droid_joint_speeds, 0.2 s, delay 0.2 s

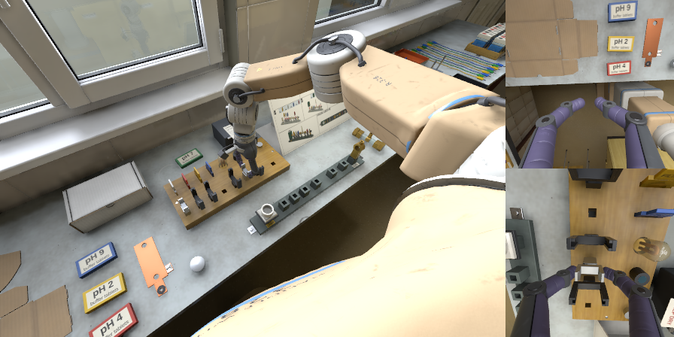R joints 85 25 -111 66 -67 4 133, 458 -286 82, 0 0 -100, 100 0 0, 34, tips 0 -26 145, 0 25 146. L joints 115 58 -107 137 -84 13 -102, 274 329 248, -2 0 -100, 0 -100 0, 14, tips 0 16 146, 0 -15 147. Torso joints 587. Base. Head -35 51. Camera 80 -43 651, 51 -36 -78, -58 -82 0

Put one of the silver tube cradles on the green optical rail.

[0.53, 0.20, -0.13, 0.50, -0.20, 0.26, 0.25, 0.85, 0.000, 0.000, 0.000, 0.000, 0.000, 0.000, 0.01, 0.00, 0.00, 0.00, 0.00, 0.01, 0.00, 0.88, 0.000, 0.000, 0.000, 0.000, 0.000, 0.000, -0.003, 0.000, 0.000, 0.00, 0.00, 0.00]
